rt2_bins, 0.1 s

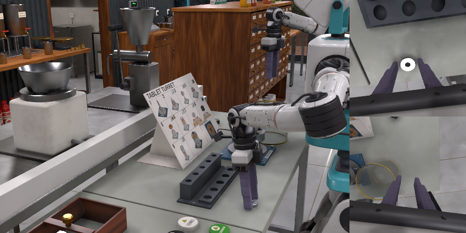R 360 -335 247, 0 0 -100, -26 -97 0, 35. L 229 377 16, -14 -1 -99, 3 -100 0, 54. Base. Camera -76 1468 614, 43 -85 -29, -89 -45 -2

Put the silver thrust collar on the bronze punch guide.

0 128 128 128 128 128 128 185 128 128 128 128 128 128 227 128 128 128
